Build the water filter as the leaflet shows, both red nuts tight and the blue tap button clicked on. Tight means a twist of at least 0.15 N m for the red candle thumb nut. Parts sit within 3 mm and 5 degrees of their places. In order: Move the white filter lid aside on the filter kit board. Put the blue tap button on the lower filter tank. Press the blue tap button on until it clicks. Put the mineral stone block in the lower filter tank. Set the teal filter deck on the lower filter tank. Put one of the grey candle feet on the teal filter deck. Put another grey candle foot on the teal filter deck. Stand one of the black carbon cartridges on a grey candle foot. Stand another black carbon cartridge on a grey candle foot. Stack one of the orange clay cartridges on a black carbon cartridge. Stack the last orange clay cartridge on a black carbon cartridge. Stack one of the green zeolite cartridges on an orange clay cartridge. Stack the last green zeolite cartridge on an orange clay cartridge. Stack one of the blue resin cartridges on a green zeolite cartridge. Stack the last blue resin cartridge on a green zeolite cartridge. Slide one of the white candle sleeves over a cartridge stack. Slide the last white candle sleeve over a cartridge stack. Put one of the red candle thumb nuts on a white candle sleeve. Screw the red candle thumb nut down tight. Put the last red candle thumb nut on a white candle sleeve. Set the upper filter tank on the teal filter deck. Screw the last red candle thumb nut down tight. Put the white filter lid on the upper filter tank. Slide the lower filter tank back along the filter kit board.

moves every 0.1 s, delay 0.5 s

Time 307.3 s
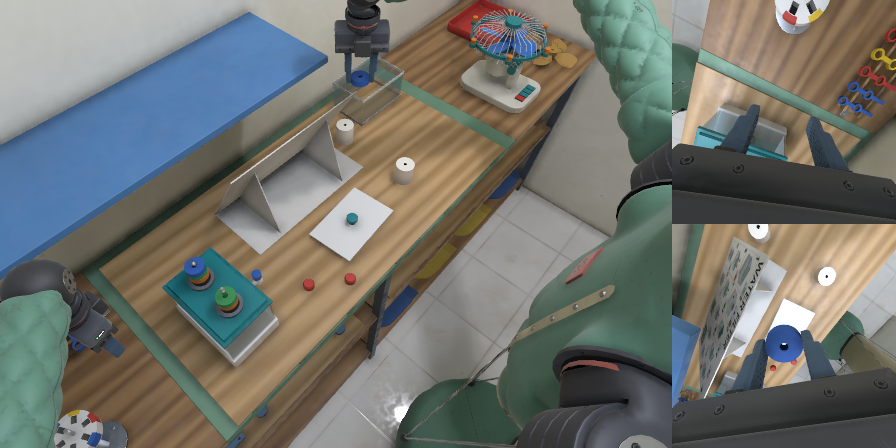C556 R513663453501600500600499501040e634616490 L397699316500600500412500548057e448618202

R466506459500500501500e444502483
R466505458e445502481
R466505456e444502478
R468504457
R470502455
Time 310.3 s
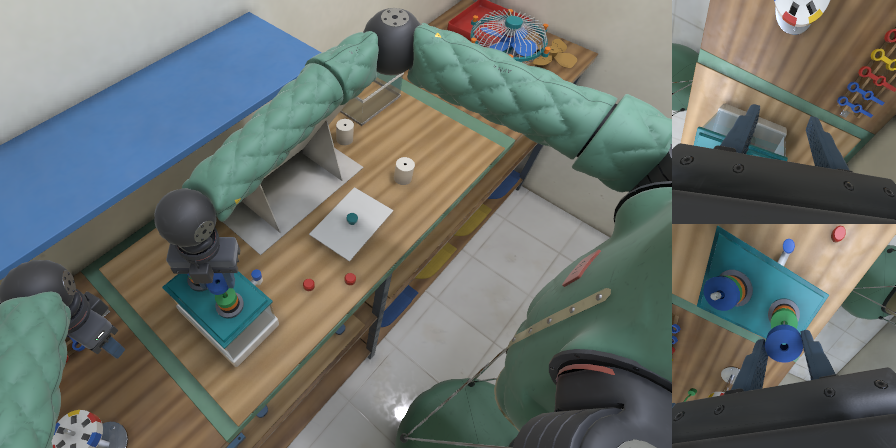C556 R445694343500600500600500501040e531625435 L397699315500600500412500548057e448618201

hold
R502500500
R502505500
R501511500 L502498501
R501513501
R501513500
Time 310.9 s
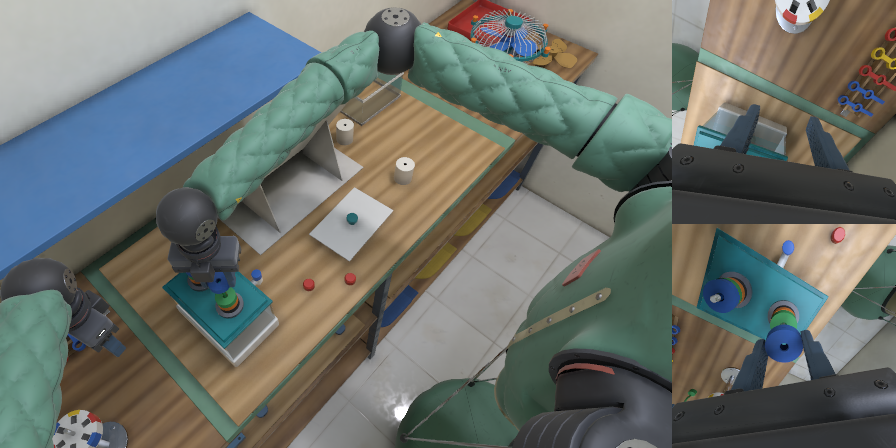C556 R445694344500600500600500501040e532625436 L397699316500600500412500548057e448618202

R502515500
R502517500
R502515500
R502510500500500501516
hold
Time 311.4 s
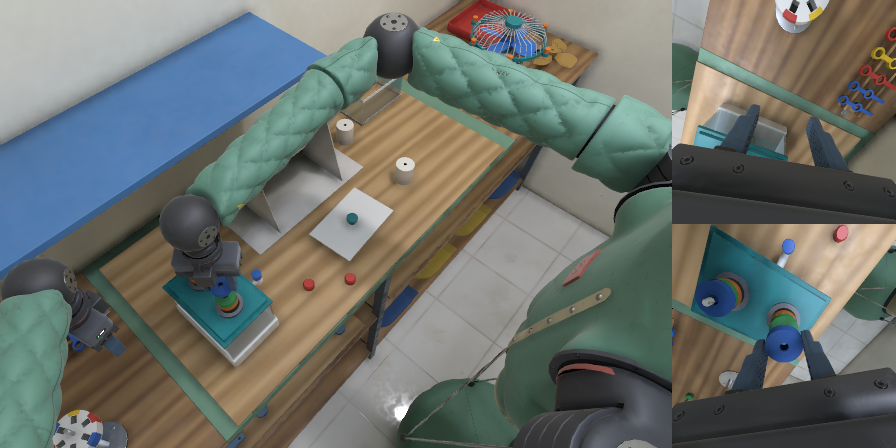C556 R445699344500600500600500501040e532627436 L397699316500600500412500548057e448618202

hold
hold
hold
hold
hold
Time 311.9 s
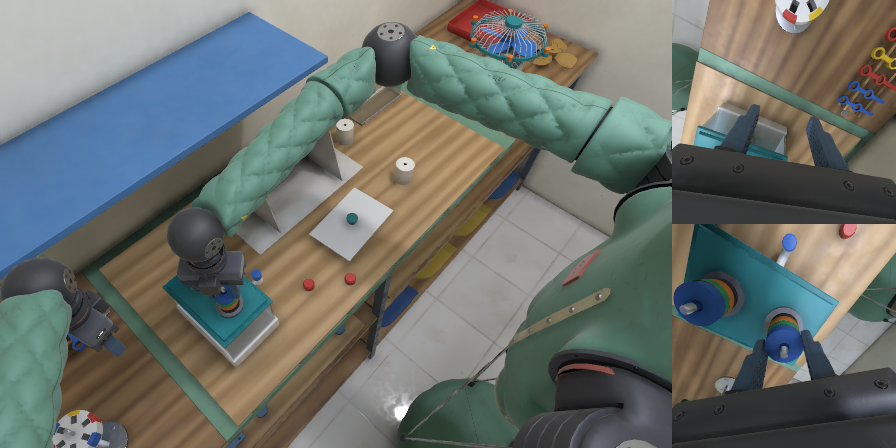C556 R445707344500600500600500501044e531632435 L397699316500600500412500548057e448618202

hold
R501498500
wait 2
R502492500e495497493
R502484500500500500519e495493496
R505474504
R510468510
R520469522500499500500
R530476532500497500500
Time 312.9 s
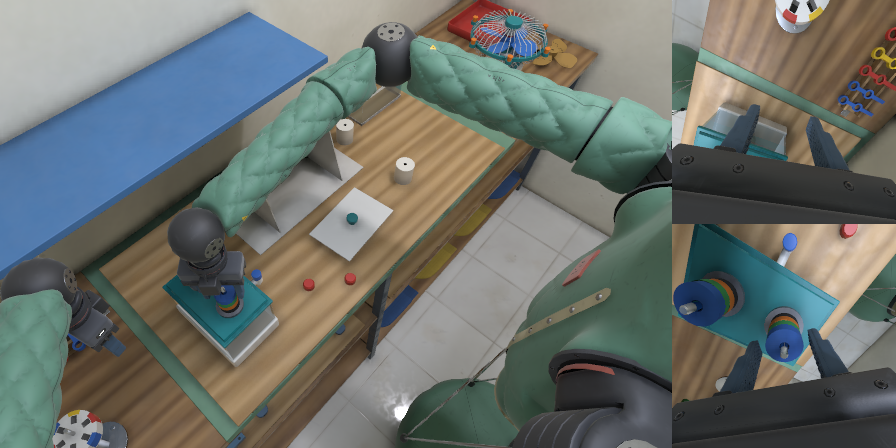C556 R445706344500600500600500501056e531632435 L397699316500600500412500548057e448618202

R535487539500496500500
R537493542500496500500
R538499542500496499500
R538502542500495499500
R538506541500494499500e536506530
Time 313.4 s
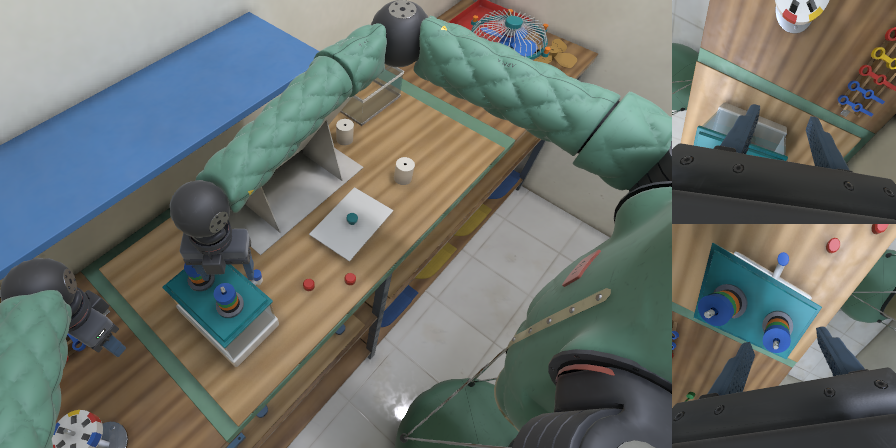C556 R450693350500600500600500502075e535624440 L397699316500600500412500548057e448618202

R537507542500494500500e539504529
R536508541500495500500
R537511541500495500500
R536511541500494499500
R536514541501493499500
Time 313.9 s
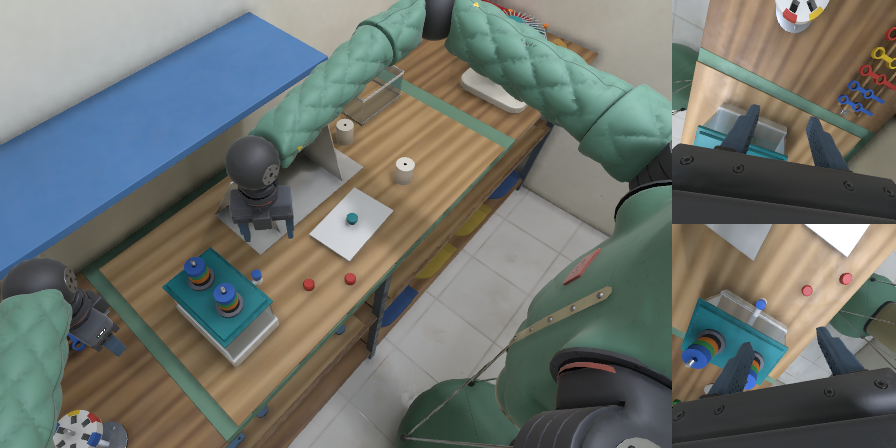C556 R469692372500600500599500511075e555623460 L397699316500600500412500548057e448618202

R536515541501493500500e542509520
R536516540500494500500e543509518
R536517540500494500500e545509517
R536518540500493500500
R535515539500493500500
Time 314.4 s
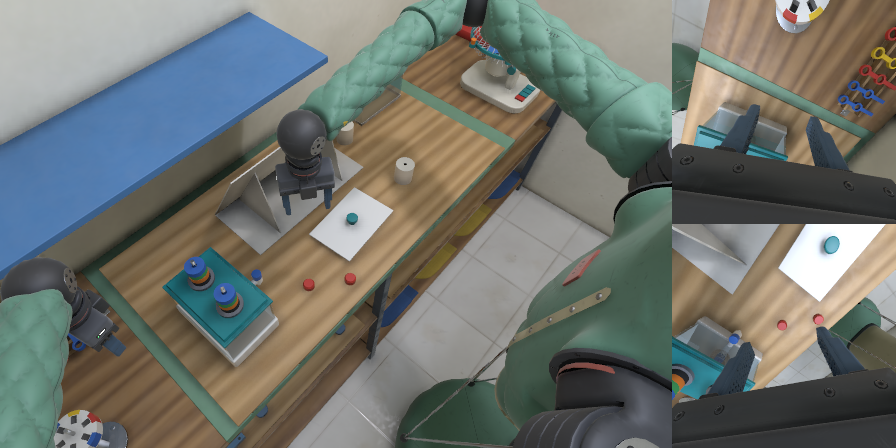C556 R487698393500600500598500521075e579625476 L397698316500600500412500548057e448619202

R536517539500494499500
R537516539500494500500
R537515538500494500500e545506507
R537516539500495500500e546503505
R538516539501495500500
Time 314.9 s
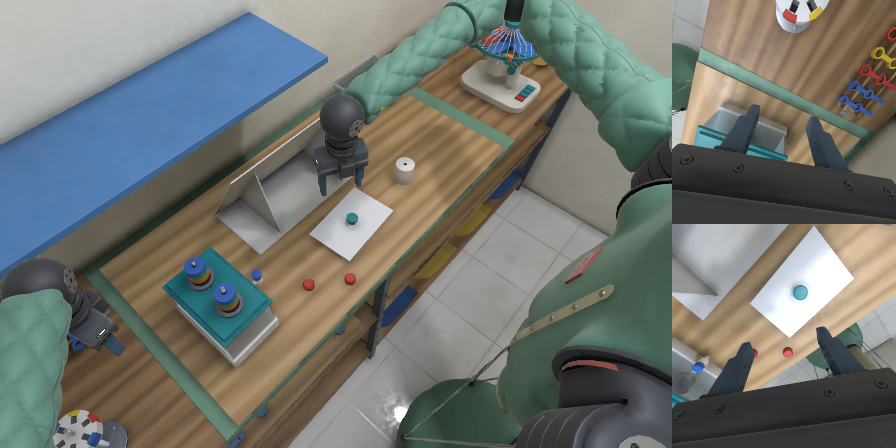C556 R505707414499600500594501533075e605629486 L397698316500600500412500548057e448617202

R537515537501495500500
R538516537500495499500
R538517539500496500500 L501499500
R537517537500497500500e539505496
R535518535500498500500e534504495
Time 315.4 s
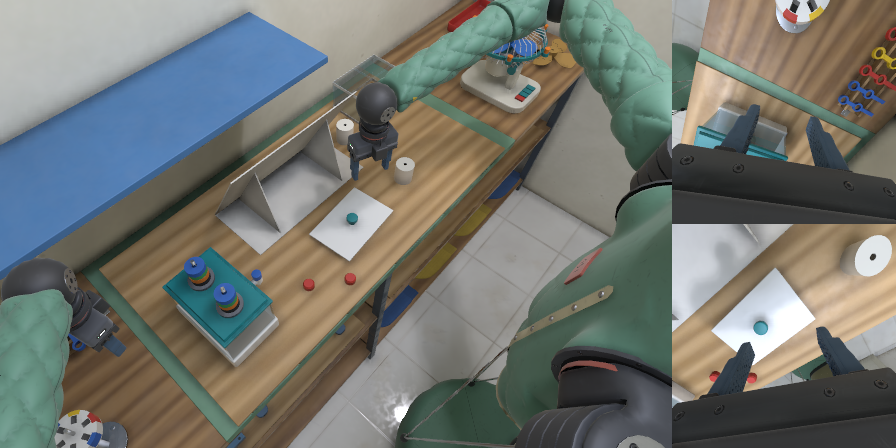C556 R524716435499600500590501543075e632633491 L397699316500600500412500548057e448618202

R531517531500498500500e527504495
R522515522
R513511512
R505505504
hold
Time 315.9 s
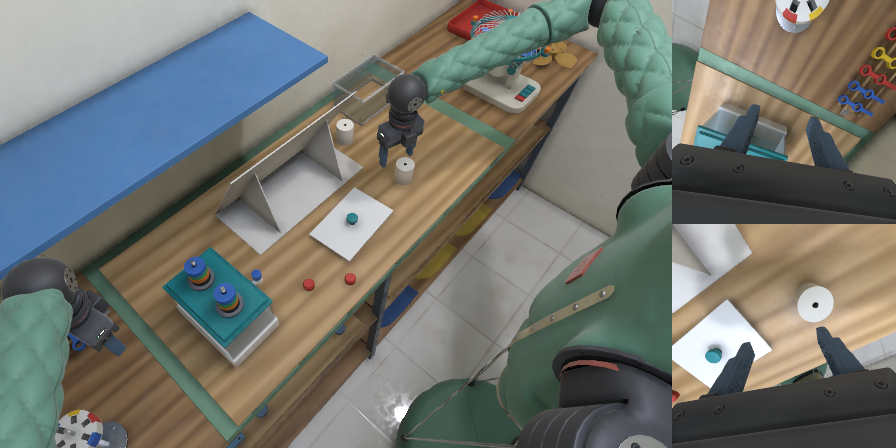C556 R543726455500600500587500550075e658636490 L397698316500600500412500548057e448618202

hold
hold
hold
hold
hold
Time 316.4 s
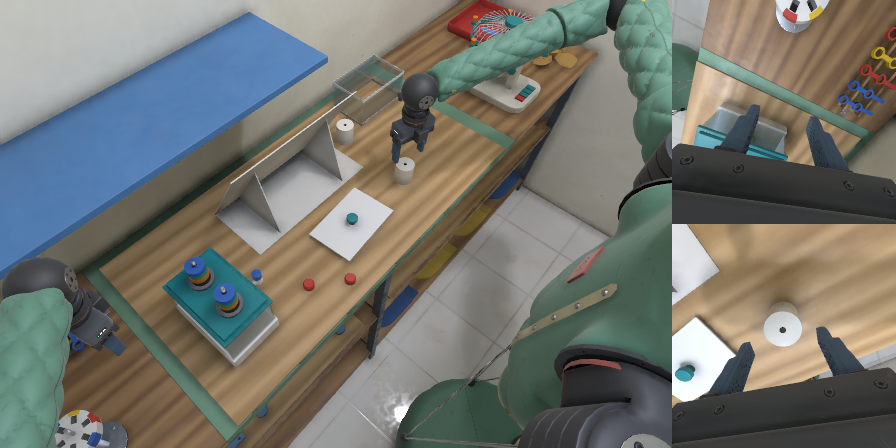C556 R551732463500600500586500551075e669637488 L397698316500600500412500548057e448618202

R500499499
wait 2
R501498499
hold
R501501499
R501506499
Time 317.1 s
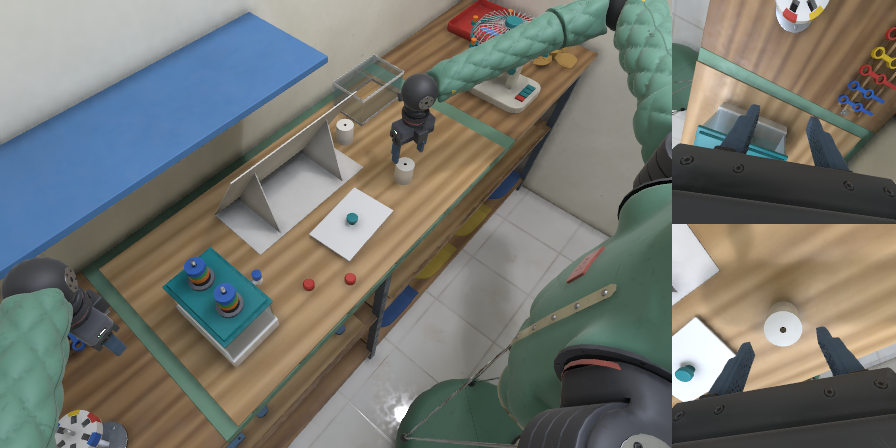C556 R551732463500600500586500551075e669637488 L397698316500600500412500548057e448618202

R501514499
R500522499
R501527500
R500527500
R501522499e484507502
R501514499
R501507500
